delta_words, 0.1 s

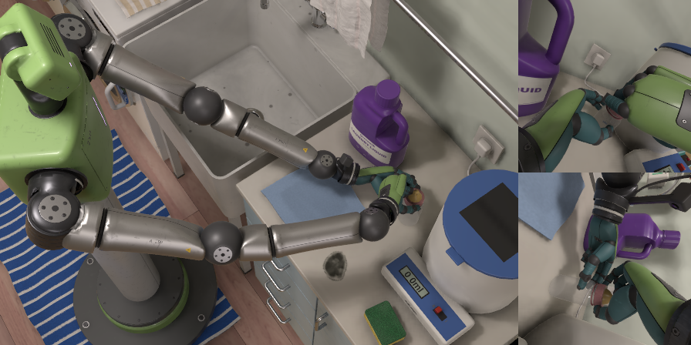R 302 1532 700, 75 64 13, -18 0 98, 25, tips 14 18 124, 15 72 125, 6 45 63, -10 42 57, -22 41 51. L 288 1571 703, 58 33 -75, -79 0 -61, 43, tips 16 -33 124, 24 -91 125, 6 -89 125, -10 -42 56, -22 -41 51. Camera 2510, -4 89 45, 100 5 0

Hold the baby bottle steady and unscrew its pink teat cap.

R right 0 tipaway 0 close 15t501509498i501492499m500500500r500501499l500500499 L near 1 tipaway 0 close 15t502477491i499514500m500511499r500501501l500500500
